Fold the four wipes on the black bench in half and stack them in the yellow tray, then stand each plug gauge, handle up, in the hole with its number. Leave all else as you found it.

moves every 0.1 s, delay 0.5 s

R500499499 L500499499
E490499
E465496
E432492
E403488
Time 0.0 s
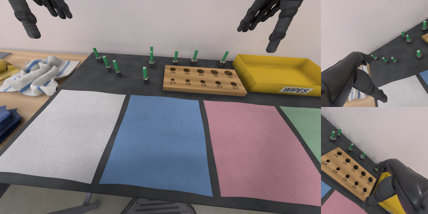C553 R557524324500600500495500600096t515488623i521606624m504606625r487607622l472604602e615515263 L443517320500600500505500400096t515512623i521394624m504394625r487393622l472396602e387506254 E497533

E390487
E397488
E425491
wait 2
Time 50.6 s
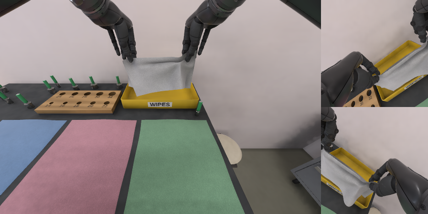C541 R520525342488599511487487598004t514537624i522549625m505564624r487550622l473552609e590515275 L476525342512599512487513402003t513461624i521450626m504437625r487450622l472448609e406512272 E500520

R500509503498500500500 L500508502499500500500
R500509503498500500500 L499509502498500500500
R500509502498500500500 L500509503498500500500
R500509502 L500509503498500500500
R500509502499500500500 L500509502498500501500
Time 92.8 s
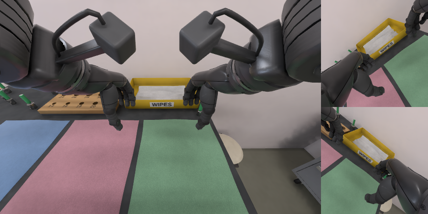C541 R520546300489599501486497599067t515506624i521588625m504588625r487589622l473587610e604518266 L476546300510599501487502401067t515494625i521412626m504412625r487412622l473410609e390514262 E500520

B493569499
B492572500
B492573500
B492574499
B492575499
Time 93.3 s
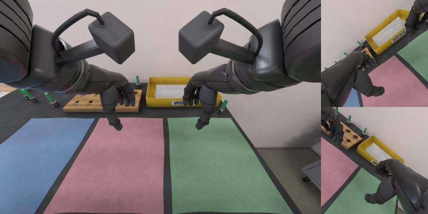C541 R520546300489599501486497599067t515506624i521588625m504588625r487589622l473587610e601518265 L476546300511599501487502401067t515494625i521412626m504412625r487412622l473410609e387514261 E500520

B492573499
L500499499 B492570499
B493565499
B494559500
B494553500
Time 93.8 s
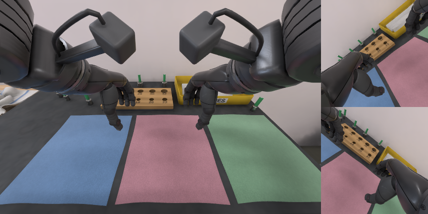C541 R520546300489599501486497599067t515506624i521588625m504588625r487589622l473587610e605518266 L476546300511599501487502401067t515494625i521412626m504412625r487412622l473410609e391514262 E500520

B495547500
B496540499
B497531499
B497522500
B498513500
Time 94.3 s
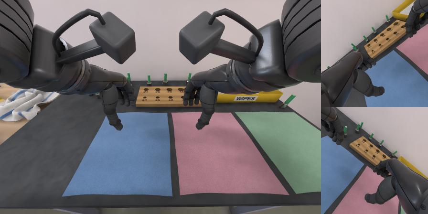C541 R520546300489599501486497599067t515506624i521588625m504588625r487589622l473587610e606518266 L476546300511599501487503401067t515494625i521412626m504412625r487412622l473410609e391514262 E500520

hold
hold
hold
hold
hold
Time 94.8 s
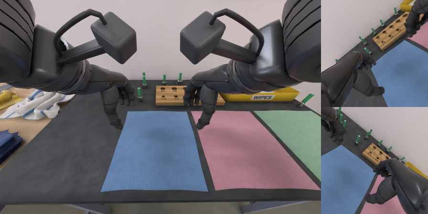C541 R520546300489599501486497599067t515506624i521588625m504588625r487589622l473587610e606518266 L477546300511599501487502401067t515494625i521412626m504412625r487412622l473410609e392514262 E500520

hold
hold
hold
E500505
E500522
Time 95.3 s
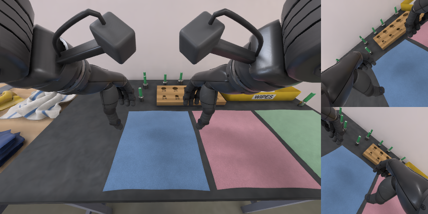C541 R520546300489599501486497599067t515506624i521588625m504588625r487589622l473587610e605518266 L476546300511599501487502401067t515494625i521412626m504412625r487412622l473410609e391514262 E500520

E500541
E500550
E500538
hold
hold
hold
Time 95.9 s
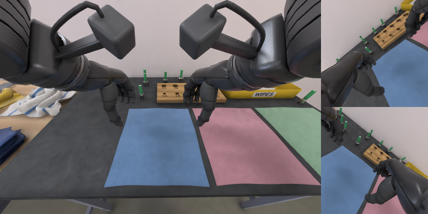C544 R520545301489599501486497599067t515506624i521588625m504588625r487589622l473587610e605517267 L476545301511599501487502401067t515494625i521412626m504412625r487412622l473410609e391513263 E500524

hold
hold
hold
R500504499 L500504499
R500509499 L500509499
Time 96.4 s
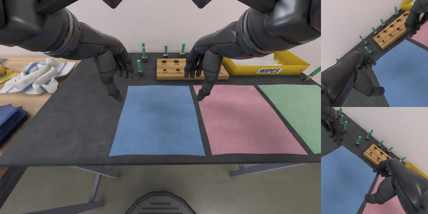C552 R520543303489599501486497599067t515506624i521588625m504588625r487589622l473587610e605514269 L476543303511599501487502401067t515494625i521412626m504412625r487412622l473410609e391511264 E500531

R500517499 L500517499
R500521499 L500521499
R500525499 L499525499
R500525499 L499525499501500500500
R500525499501499500500 L500525499
R500525499 L500524499
R500525499 L500524499e499510504
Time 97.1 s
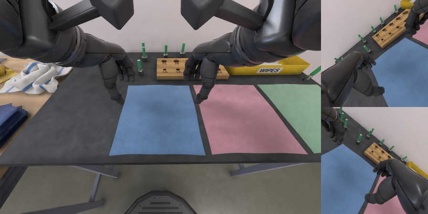C552 R520547303489599501486497599067t515506624i521588625m504588625r487589622l473587610e606516269 L476547303511599501487502401067t515494625i521412626m504412625r487412622l473410609e390512265 E500531

R500523500 L500524498e499508503
R500518500 L500518498
R500512499 L500512499
R500507499 L500507500
R500506499 L500506499501499500500
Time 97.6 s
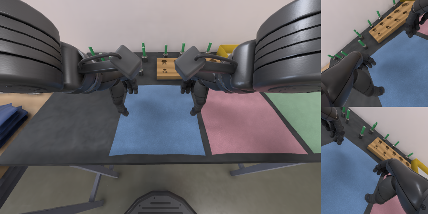C552 R520561303489599502485497599067t515506624i521588625m504588625r487589622l473587610e607523271 L476561303511599502487503401067t515494625i521412626m504412625r487412622l473410609e389519267 E500531

R500505499 L500505499
R500503499 L500503499
R500501499 L500501499
R500501499 L500501499
R500501499 L500501499
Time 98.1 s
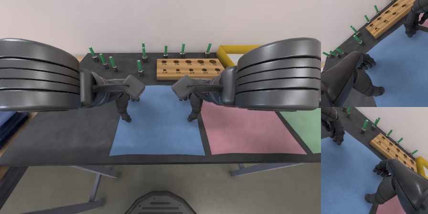C552 R520568304489599502485496599067t515506624i521588625m504588625r487589622l473587610e608527272 L476568303511599502488503401067t515494625i521412626m504412625r487412622l473410609e388522268 E500531

R500501499 L500501499
R500501499 L500501499
R500501499
hold
Rt501499500
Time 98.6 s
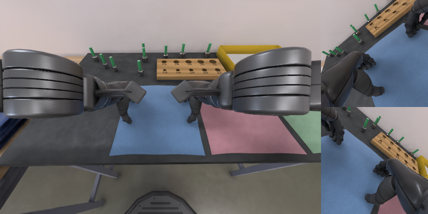C552 R520569303489599502485497599067t515506624i521588625m504588625r487589622l473587610e608527272 L476569303511599503488504401067t515494625i521412626m504412625r487412622l473410609e388522269 E500531

hold
L500501499t500501499
hold
Rt500506500i500494500m500495500r500496500l499499499 Lt500496500i500504500m500505500r500505500l500504500
Rl499499499 Lt500493501
Ri500495500m500495500r500495500l499500499 Li500504500m500505500r500505500l500504500
Rt500506500i500495500m500495500r500495500l499502498 Lt500494500i500505500m500505500r500505500l500505500
Rt500506500i500495500m500495500r500495500 Lt500496500m500505500r500505500l500505500
Ri500495500m500495500r500495500 Lt500496500i500505500m500505500r500505500l500505500
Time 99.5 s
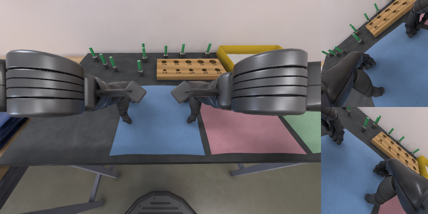C552 R520570304489599501485497599067t515506624i521588625m504588625r487589622l473587610e608528273 L476570303511599502488503401067t515495624i521412626m504412625r487412622l473410609e388523269 E500531

Ri500495500m500495500r500495500l500497500 Lt500495500i500505500m500505500r500505500l500505500
Rt500506500i500495500m500495500r500495500l500494500 Li500505500m500506500r500505500l500505500
Ri500495500m500495500r500495500 Li500505500m500506500r500505500l500505500
Rt500506500i500495500m500495500r500494500l500496500 Lt500494500i500506500m500506500r500505500l500505500
Rt500507500i500495500m500495500r500494500l500495500 Li500506500m500506500r500505500l500505500
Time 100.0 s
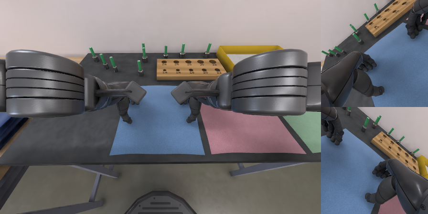C552 R520570304489599501485497599056t515508624i521579625m504580625r487581622l473584610e608528273 L476570303511599502488503401058t515493624i521419626m504420626r487420622l473418609e388523269 E500531

Ri500495500m500495500r500494500l500495500 Lt500494500i500506500m500506500r500505500l500505500
Rt500507500i500495500m500495500r500494500l500495500 Lt500493500i500506500m500506499r500505500l500505500
Rt500506500i500495500m500494500r500494500l500495500 Lt500493500i500506500m500502499r500505500l500505500
Rt500506500i500495500m500494500r500494500l500495500 Lt500493500i500506500r500505500l500505500
Rt500506500i500495500m500494499r500494500l500495500 Lt500493500i500506500r500505500l500505500
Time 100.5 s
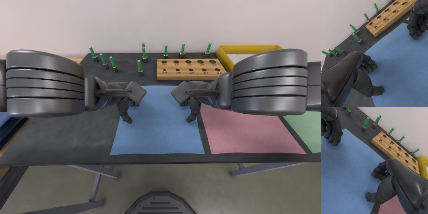C552 R520570304489599501485497599047t515510624i521571625m504573625r487573622l473579609e608528273 L476570303511599502488503401050t515492624i521427626m504427626r487428622l473426609e388523269 E500531

Rt500506500i500495500m500493499r500494500l500495500 Lt500492500i500506500r500506500l500505500
Rt500506500i500495500r500494500l500495500 Lt500496500i500506500r500506500l500505500
Rt500507500i500495500m500495500r500494500l500495500 Li500506500r500506500l500505500
Rt500507500i500495500m500495500r500494499l500495500 Li500507499r500506500l500505500
Rt500503500i500495500m500495500r500494499l500495500 Li500507499r500506500l500505500
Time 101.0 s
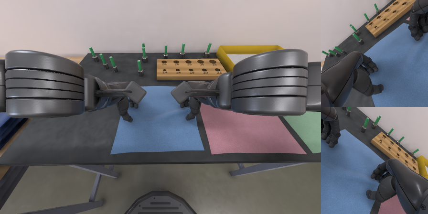C552 R520570304489599502485496599032t515518624i521563625m504567626r487562622l472570609e608528273 L476570303511599502488503401038t515487625i521438626m504431625r487436622l472435609e388522269 E500531

Ri500494500m500495500r500494500l500495500 Li500506499r500506500l500505500
Ri500494499m500495500r500495500l500495500 Li500504499r500506500l500506500
Ri500494498m500495500l500495500 Lt500490499i500501500m500501500r500497500l500498500
Ri500496499m500495500l500495500 Lt501485498i500502499m500503499
Rm500494500l501495500 Lt501483498i499503499r501496500l501497500
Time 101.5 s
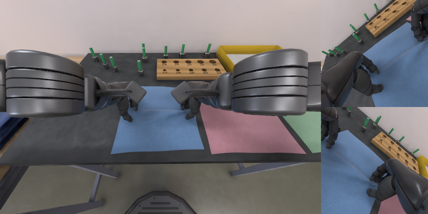C552 R520570304489599501485497599020t515521625i521555626m504557625r487553622l472561609e608528273 L476570303511599502488503401032t515487625i521448625m504431625r487446622l472443609e388523269 E500531

Rt500509499i500501500m500499499l501495500 Lt501487499i499504499m500503500r501500500
Rt501514498i500499499m500498498 Lt500491499m500503500r500502500l500502500
Rt501515497i500497499m500497498 Lt500492499i500503499m500503500r500503500l500503500
Lt500493499i500502499m500504500r500504500l500504500
Lt500495499
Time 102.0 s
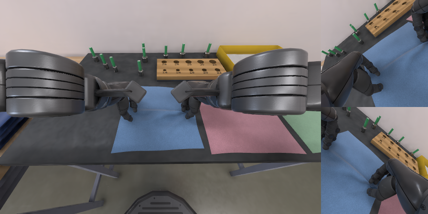C552 R520570304489599502485496599013t515522625i521547625m504552626r487547621l472553609e608528273 L476570303511599502488503401022t515480624i521453624m504433625r487447622l472444609e389523269 E500531

Rt500506499i499495498m500496499 Lt500495500m500503500r500503499l500503500
Lr500502499
Rt500507499m500496499
Lt500497499m500503500r500501500l500501500
Lt500496499
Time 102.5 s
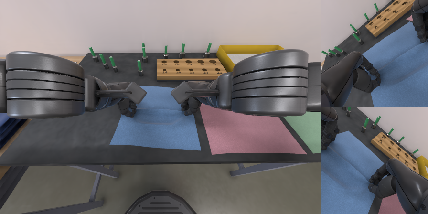C552 R520570304489599502485496599000t516534623i521547625m504550625r487547621l473549609e608528273 L476570303511599502488504401007t516469623i520457623m504437625r488449622l472447610e389522269 E500531

Rt501507498m501497499
hold
hold
Rm500497499
R500500498500500499500t500506498i499496498m500498499r500501500l499501500 Li501500500r500499500l500499500
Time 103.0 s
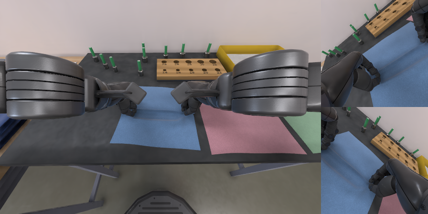C552 R520570304489599502485496599000t515535624i521548625m504548625r487547621l473549609e608528273 L476570303511599503488504401003t516466623i520456623m504440625r488453621l472451610e388522269 E500531

R499499498500500498500t500503499i500503500m499504500r500506501l499505500 L500499499499501502500t500498500i501494502r500494500l499495500
R499498499500499497500t500500501i500509500m500510500r500510500l499510500 L500498499499501503500t500499501i501488502m500501500r500493500l500491500
R499496499500499496500t500498501i500513501m500511500l500511500 L500497499499501504500t500500501i500487502r500489500l500490500
R500495499500499496500i500509500r500508500l501507500 L500496499500501504500i500489501
R499495499500499495500t500499500i500503500l501504500 L499495499500501505500i499495500l501495500
R499496500499499495500 L499495499500501505500
R499496500499499496500t500497500i500502500m500503500r500503500l500503500e493491502 L500495499500501504500t500502500i500497500m500498500r500498500l500497500
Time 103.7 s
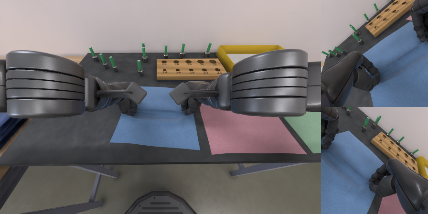C552 R520570303491600502485497599001t515536624i521551625m504552625r487553622l472554609e607527273 L476570303509600502487503401004t515465624i521450625m504441625r488448621l472446609e389522269 E500531

R500496499500500497500t500492500i500508500m500508500r500508500l500508500e495493501 L499496500t500508500i500491500m500492500r500492500l500493500
R500495498t500487500i500513500m500513500r500509500l500513500e498495500 L499496501500500501500t500513500i500484499m500487500r500490500l501491500
R499495498t500484500i500516500m500514500r500514500l500515500 L498495501t500516500i500480499m500484500r500486500l500487500
R500496498t500482500i500517500m500516500r500517500l500517500 L498496501t500517500i500483500m500485500r500484500l500483500
R500497499t500482500i500518500m500517500r501515501l500516499 L498497501t500518500i500485501m500483500r500486501l499481499
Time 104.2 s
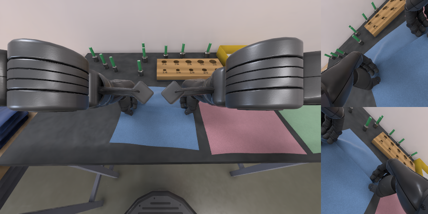C552 R520568303498600501483499599011t515534624i521560625m504560625r487560622l473562609e604525274 L476568303502600501485502401010t515466624i521441625m504441625r488440621l473438609e391520270 E500531

R500496499t500484500i500515500m500516500r500515500l500513498 L498496501t500516500i500487501m500484500r500484500l500483497
R500495499r500511499 L498495501r500488500
R500495498l500503499 L498495501t500505500
R500496498t500499500 L499496501
R500496498r500501500 L499496501
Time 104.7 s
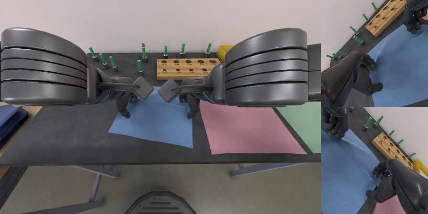C552 R520567303500600501483499599053t515513625i521581625m504580625r487580622l472585610e603522274 L475566304501600501485501401052t515486625i521417625m504420625r488421622l472418610e391519270 E500531

L499497501
hold
R500500499 L499500500
hold
R499501498 L500501500
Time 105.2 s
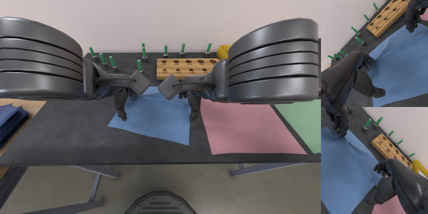C552 R520565303500600501483499599078t515500625i521593625m504593625r487594621l472594607e603521274 L474565305501600501485501401078t515500625i521407626m503406625r487407622l472405607e391518269 E500531

L500500500
L500500501
hold
R500500499 L500500501
hold
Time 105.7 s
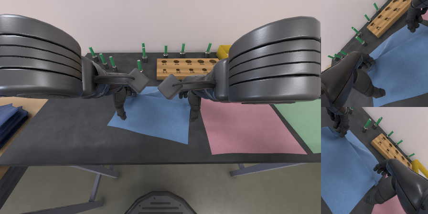C552 R520565303500600501483499599078t515500625i521593625m504593625r487594621l472594607e603521274 L473565305501600501485501401078t515500625i521407626m503406625r487407622l472405607e390519269 E500531

R500500498 L499500500
L499500500
R500500498 L499500500
L500500501
hold
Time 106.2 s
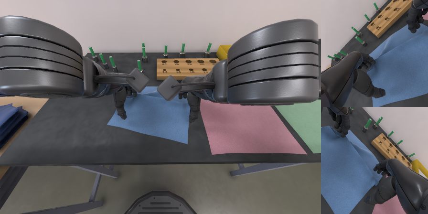C552 R519565302500600501483499599078t515500625i521593625m504593625r487594621l472594607e603521274 L473565306501600501485501401078t515500625i521407626m503406625r487407622l472405607e390519269 E500531

R501500499 L500500500
R501503499 L500502500
R500505499 L500505499
R500507499 L500507499e500502501
R500506499 L500506499
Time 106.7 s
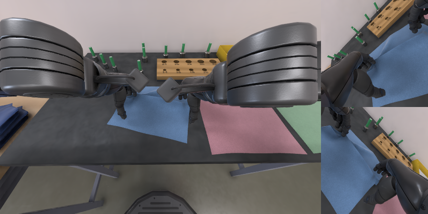C552 R519565302500600501483499599078t515500625i521593625m504593625r487594621l472594607e603521274 L473565306501600501485501401078t515500625i521407626m503406625r487407622l472405607e390519269 E500531

R500505499 L500504499
R500503499 L500503499
R500502499 L500502499
R500502499 L500501499
R500502499 L500501499
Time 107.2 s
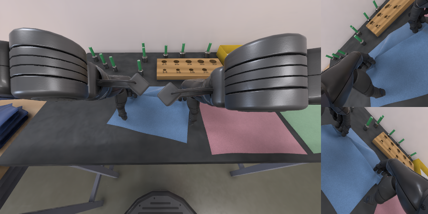C552 R520568302500600501483499599078t515500625i521593625m504593625r487594621l472594607e603523275 L473568307501600501485501401078t515500625i521407626m503406625r487407622l472405607e390520269 E500531

R500502499 L500502499m501501500
R500501499 L500502499
R500501499
Li500501499
hold
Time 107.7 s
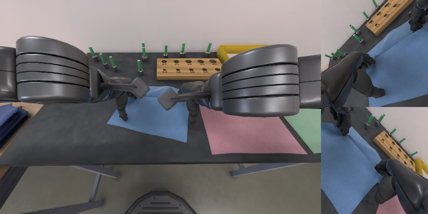C552 R520570302500600501483499599078t515500625i521593625m504593625r487594621l472594607e603523275 L473569307501600501485501401078t515500625i521406626m503406625r487407622l472405607e390521270 E500531

hold
hold
R500499498503499501500 L500500498503500500500i500499501
R500498497506499502500 L500498498506500500500
R500496497508499502500 L500498497508500500500
R501496497509500501500 L500498497508500499500
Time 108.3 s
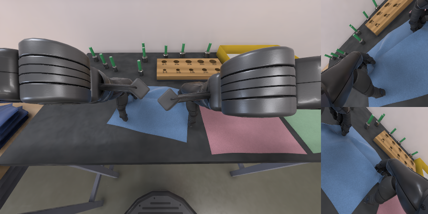C552 R519570302500600501483499599078t515500625i521593625m504593625r487594621l472594607e603524275 L473570307501600501485501401078t515500625i521407625m504407625r487407622l472405607e390521270 E500531

R501496497509500501500 L499498497508500499500
R500495497508500501500 L499498497509500499500
R500495497508500502500 L499498497509500499500
R500495498508500502500 L499498497509500499500m500499500
R501495497508500501500 L499498497509500499500e498500498
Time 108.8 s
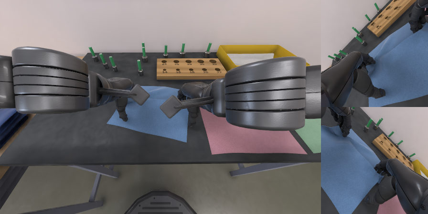C552 R519569302498599510482490598078t515500624i521593625m504593625r487594621l472594607e604524274 L473569306501600509485509402078t515500624i521406626m504407625r487407622l472405607e390521269 E500531

R500495497508500501500 L500499497509500499500t500499500
R500495498507500501500e500498499 L500499497508500499500
R500496499505500501500e499496498 L499499498508500499500
Re499497499 L499500498t500499500
R500499499501500500500
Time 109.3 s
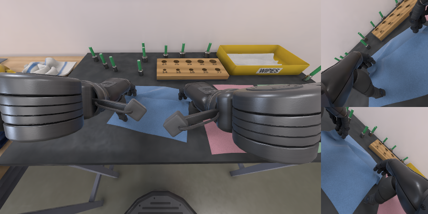C552 R519567301496598522483478596078t515500625i521593625m504593625r487594621l472594607e605524274 L473567306503598521486521403078t515500624i521406626m504407625r487407622l472405607e389521269 E500531

hold
Lt500498500
Lt500498500
Ri500498500m500499500r500499500l500499500 Lt500497500m500501500r500501500l500501500
R499498499t500506500i500492500m500493500r500493500l500494502 L500501500501500499500t500492500i500506500m500507500r500506500l500506502
